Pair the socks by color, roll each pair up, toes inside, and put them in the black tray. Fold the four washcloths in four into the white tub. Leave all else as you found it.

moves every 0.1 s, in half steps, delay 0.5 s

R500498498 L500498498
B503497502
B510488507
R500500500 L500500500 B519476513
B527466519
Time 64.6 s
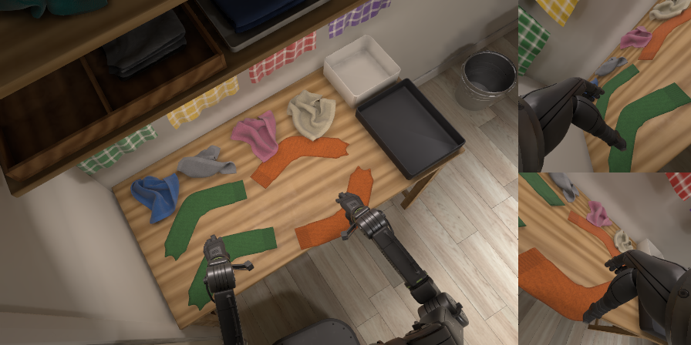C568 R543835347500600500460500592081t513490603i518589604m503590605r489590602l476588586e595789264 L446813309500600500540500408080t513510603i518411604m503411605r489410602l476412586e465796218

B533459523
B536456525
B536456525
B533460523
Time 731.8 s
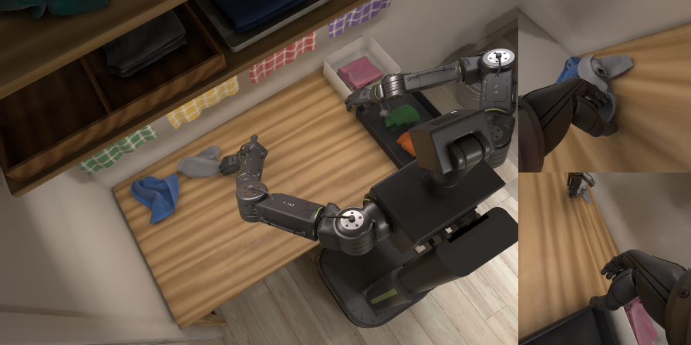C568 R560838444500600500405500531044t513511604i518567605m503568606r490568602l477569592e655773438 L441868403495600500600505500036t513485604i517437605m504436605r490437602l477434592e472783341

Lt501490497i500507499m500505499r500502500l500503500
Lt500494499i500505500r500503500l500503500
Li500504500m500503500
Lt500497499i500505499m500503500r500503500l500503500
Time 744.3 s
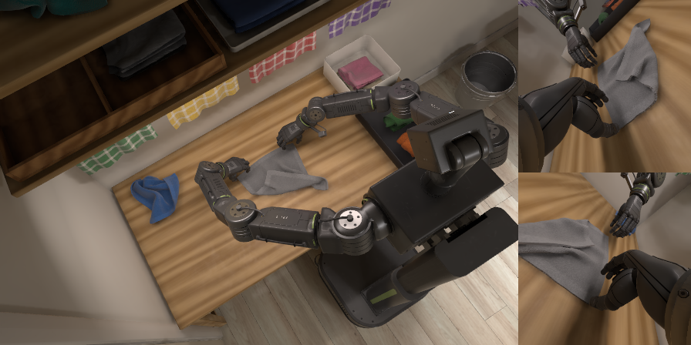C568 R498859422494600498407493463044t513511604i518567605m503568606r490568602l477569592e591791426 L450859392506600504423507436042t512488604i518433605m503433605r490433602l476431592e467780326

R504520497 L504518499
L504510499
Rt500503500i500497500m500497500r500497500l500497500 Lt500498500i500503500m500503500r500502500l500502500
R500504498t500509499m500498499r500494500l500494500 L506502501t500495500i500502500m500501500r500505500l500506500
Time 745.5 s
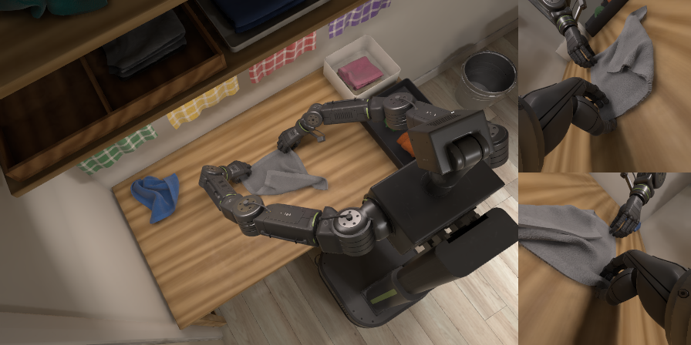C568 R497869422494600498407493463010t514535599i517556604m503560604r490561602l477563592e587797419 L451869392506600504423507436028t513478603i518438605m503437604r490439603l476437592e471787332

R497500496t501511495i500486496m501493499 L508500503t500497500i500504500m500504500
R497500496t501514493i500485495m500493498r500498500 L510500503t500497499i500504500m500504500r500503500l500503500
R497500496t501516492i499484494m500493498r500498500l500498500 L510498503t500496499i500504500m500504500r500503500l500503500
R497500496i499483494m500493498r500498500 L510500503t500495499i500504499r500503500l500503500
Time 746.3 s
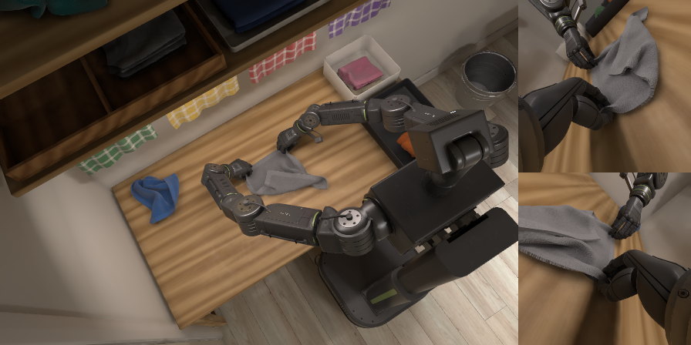C568 R495869421493600498407493463000t515539599i518553605m503552604r490550602l476552592e585797417 L453869394506600504423507436005t514465601i517448604m503446604r490447603l477446592e471787332

Lr500502500
Rt502518490i501479493m501492497r500499500l500499500 Lt500493497i500505498m501503499l500501500
hold
Rt502519489i501479492m501491496r500499500l500499500
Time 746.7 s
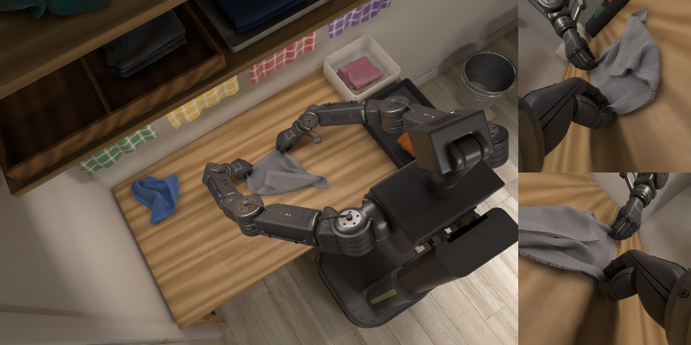C568 R494868420493600498408493463000t515540600i516554605m503551604r490548602l476550592e583797416 L454868395506600504423507436003t514465602i518449604m503449604r490451603l477449592e471787331

R504500499r500499500l500499500 L504498500t500493498m500503499
R504492499t501520489r500499500 L504490499
R504482497 L504480499
R504470497e509480523 L502468498i499506499l500501500
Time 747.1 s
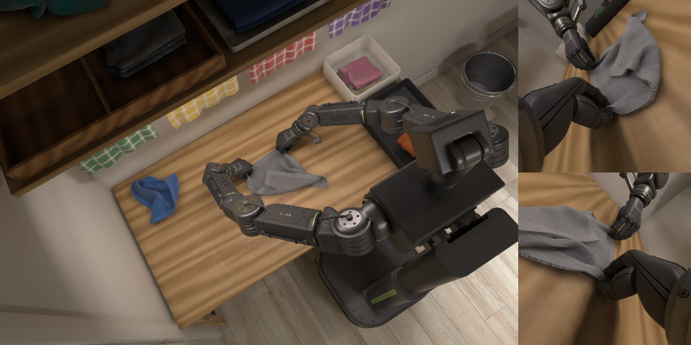C568 R494868420493600498407493463000t515540600i516554606m503550605r490547602l477548592e583797415 L454868395506600504423507436003t514465602i518450604m503449605r490453603l476451592e471787331

R504458497m500490496r500499500 L502458498
R506454499 L504456499t500492497r500501500
R504458499l500499500 L504458500i500507498m500504499
R504468499i496479491 L502466498l501501500
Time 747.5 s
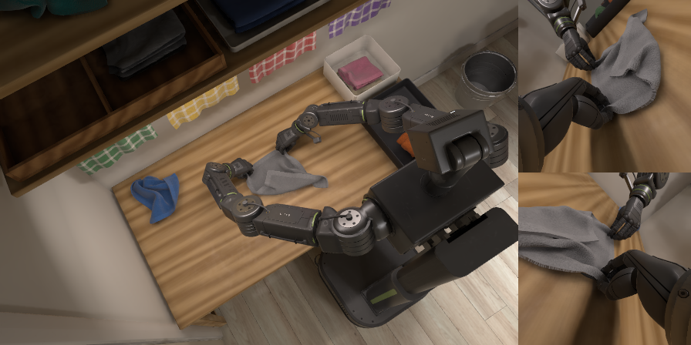C568 R493868421493600498407493463000t517540600i520553606m504551605r489546602l477547592e583797416 L454868395506600504423507436003t514465602i518450604m503449605r490453603l476451592e470786331

R502474498 L502474500
L502484498t500491497r500501500
hold
Lm500505499
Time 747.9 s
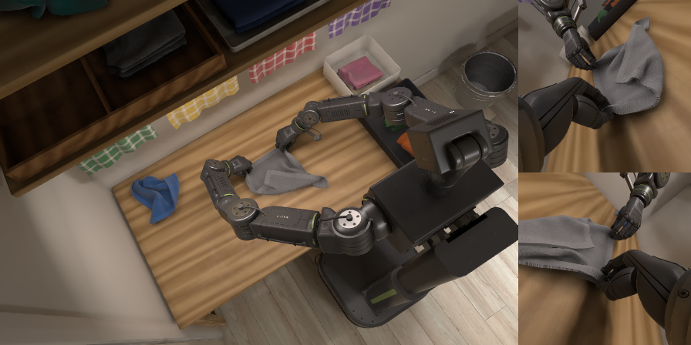C568 R494862420494600498407493463000t517540600i520553606m503551606r489545602l477547592e585793421 L454861395505600504423507436003t514465602i517450605m503449605r490453603l476452592e468782327

Lm500505498l500501500
Li500507498
Lt500490497r500501500
Lt500490496i499508497
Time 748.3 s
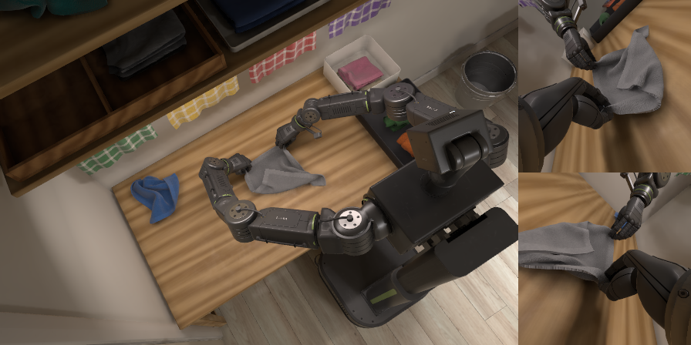C568 R494858420494600498407493463000t514540600i513554606m503550605r489545602l477546592e587791423 L454858395506600504423507436003t514465603i518450605m503449605r490454603l477453592e466780325

R504494500 L506494501m501505498
R512482503504500502500 L512482503503500504500t500490496l500501500
R519466508510500503500 L517466506507500507500
R529448512516498504500 L527448511511502511500
R536436515520498504500 L532436516514502514500
R542428519521496507500e546438550 L538428521516502516500
R544428522521496507500 L540426521516502516500
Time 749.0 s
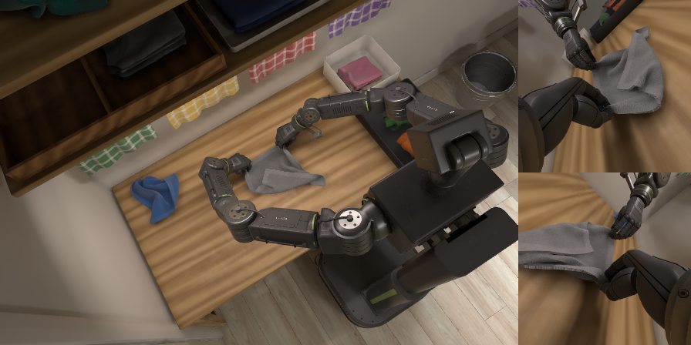C568 R494857420494600498407493463000t514540600i513554606m503550605r489545602l477546592e587790423 L455857395506600504423507436002t514465603i517450605m503450606r490455603l477454592e466779325

R543428524522496505500 L539428523516502516500
R543430524522498505500 L539430523516502514500
R545432524521498507500 L541430525518502514500
R545434526521498507500 L543432528518502514500
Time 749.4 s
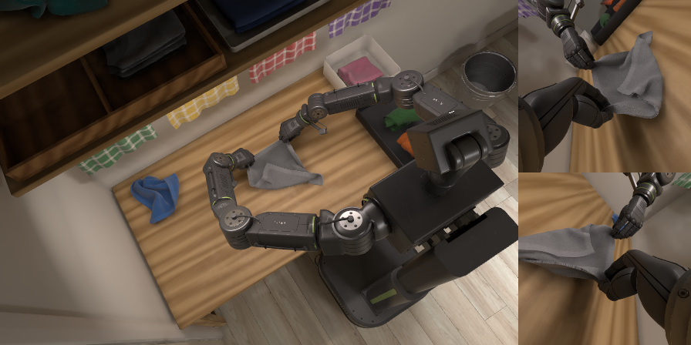C568 R498849423491599507408494461000t514540600i513554606m503550605r489545602l477546592e593785430 L458849398498599511422505437002t514465603i517450605m504450606r490455603l477455592e464775319

R547434528521498507500 L543432529518502516500e497468496
R547434530521496507500 L544434532518502514500
R546436532521496509500 L544434534518502514500
R544436534521498509500 L544436534518500514500
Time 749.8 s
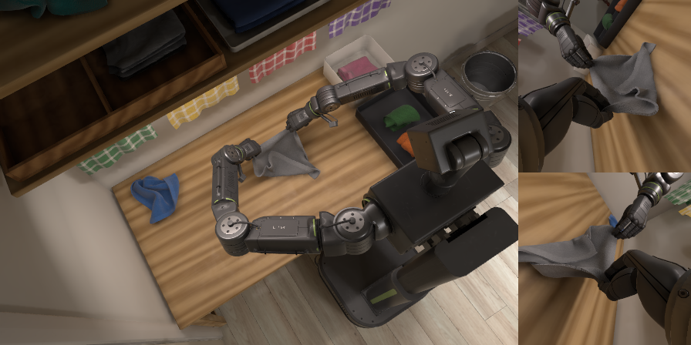C568 R505836428487597520409496459000t514540600i513554606m503550605r489545602l477546592e601774438 L464836402489597520421504439002t514465603i517450605m504449606r490455603l477455592e463768314

R544438536523498509500 L546438536520500517500
R546438538523498509500 L546438538520502517500
R547440540523498507500 L547438540518502514500
R547442540521498507500 L545440540518502514500e499476528
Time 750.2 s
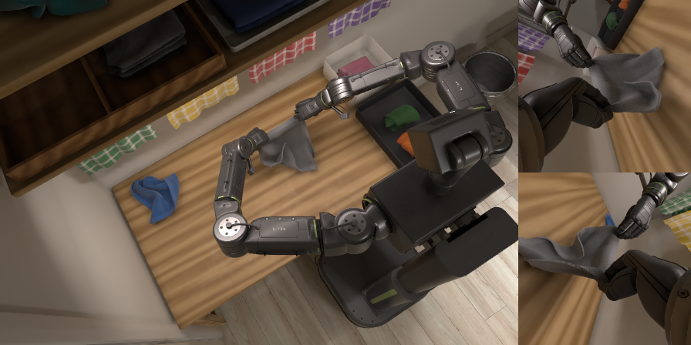C568 R512825434482593533410497457000t514540600i513554606m503550605r489545602l477546592e611767442 L471824408480593531420502440002t514465603i517450605m504449606r490455603l477455592e462763312

R543446540521498507500t503520489 L544446538516502514500e502476531
R540452535517498506500 L542452535517502512500
R533462528515498506500e534480498 L533462528513502510500
R524472521511500505500m501490495 L526470521511500507500
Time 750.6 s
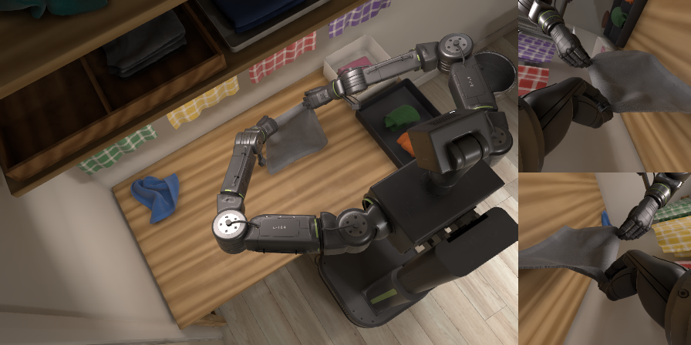C568 R518815440476587543411498455000t514540600i513554606m503550606r489545602l477546592e621762444 L477815414472587540420501440002t514465603i517450605m504449606r490455603l477455592e462759313

R515484512t503520488r500499500 L515482512505500505500
hold
hold
hold
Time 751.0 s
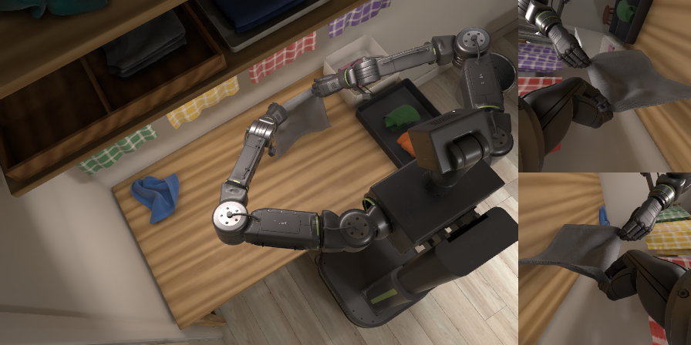C568 R526804448472579554411500454000t514540600i513554606m503550606r489545602l477546592e631757445 L485804423465579549419500441002t514465603i517450605m504449606r490455603l477455592e462755318

hold
hold
L500500496
hold
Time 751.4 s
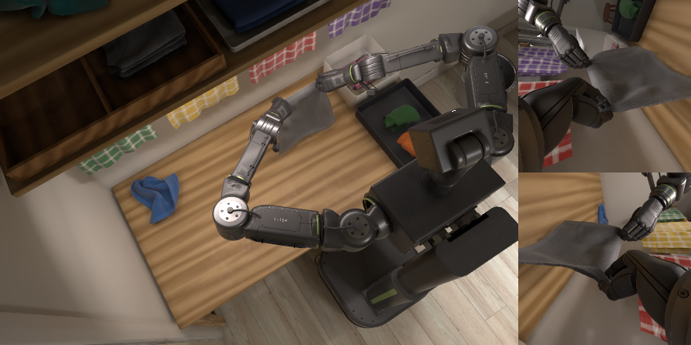C568 R528802451470576557411500454000t514540600i513554606m503550606r489544602l477546592e635755445 L487801425463577552419500442002t514465603i517450605m504449606r490455603l477455592e462754320

hold
hold
R502498498 L502500498
hold
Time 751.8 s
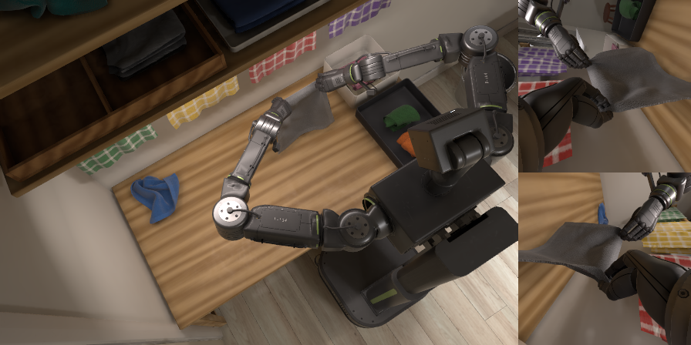C568 R528802451470576557411500454000t514540600i513554606m503550606r489544602l477546592e635755445 L487801425463577552419500442002t514465603i517450605m504449606r490455603l477455592e462754320

hold
hold
hold
hold
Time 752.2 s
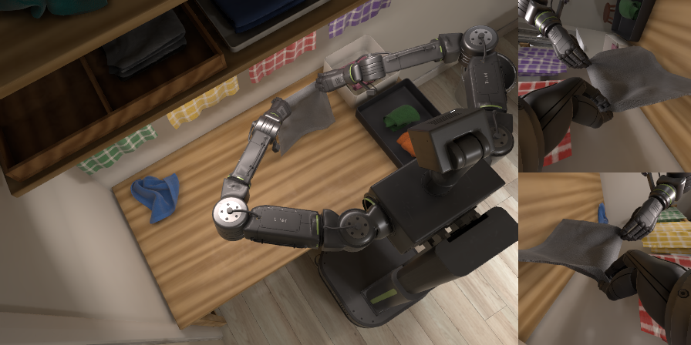C568 R528802451470577557411500454000t514540600i513554606m503550606r489544602l477546592e635755445 L487801425463577552419500442002t514465603i517450605m504449606r490455603l477455592e462754320

hold
hold
hold
hold
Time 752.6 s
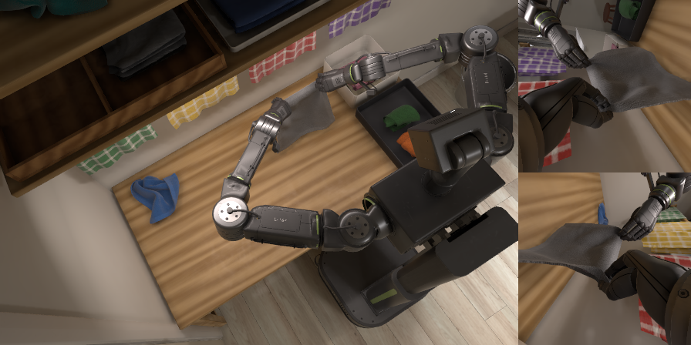C568 R528802451470577557411500454000t514540600i513554606m503550606r489544602l477546592e635755445 L487802425463577552419500442002t514465603i517450605m504449606r490455603l477455592e462754320

hold
hold
hold
hold
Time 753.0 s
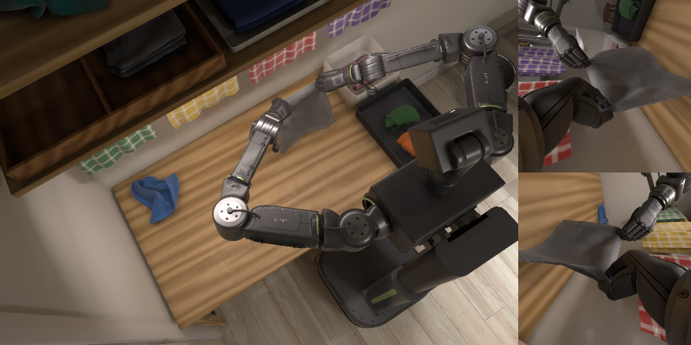C568 R528802451470577557411500454000t514540600i513554606m503550606r489544602l477546592e635755445 L487802425463577552419500442002t514465603i517450605m504449606r490455603l477455592e462754320

hold
hold
hold
hold
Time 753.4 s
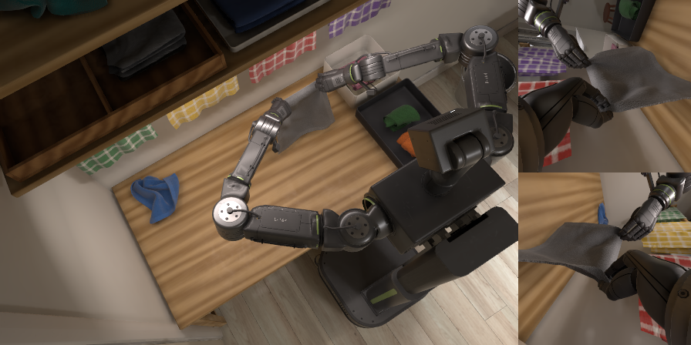C568 R528802451470577557411500454000t514540600i513554606m503550606r489544602l477546592e635755445 L487802425463577552419500442002t514465603i517450605m504449606r490455603l477455592e462754320

hold
hold
hold
hold
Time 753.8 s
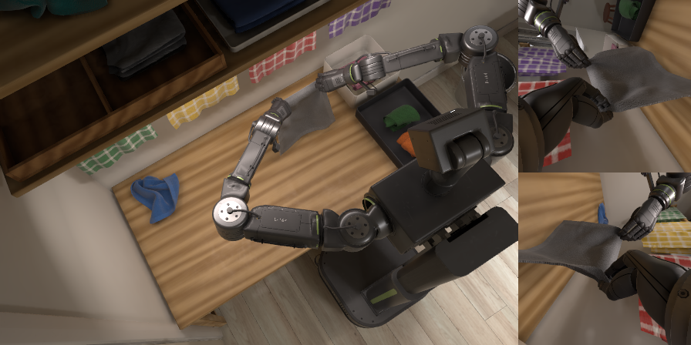C568 R528802451470577557411500454000t514540600i513554606m503550606r489544602l477546592e635755445 L487802425463577552419500442002t514465603i517450605m504449606r490455603l477455592e462754320

hold
hold
hold
hold
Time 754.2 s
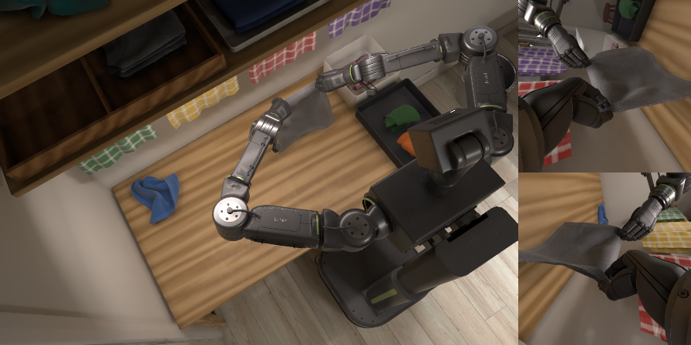C568 R528802451470577557411500454000t514540600i513554606m503550606r489544602l477546592e635755445 L487802425463577552419500442002t514465603i517450605m504449606r490455603l477455592e462754320

hold
hold
hold
hold
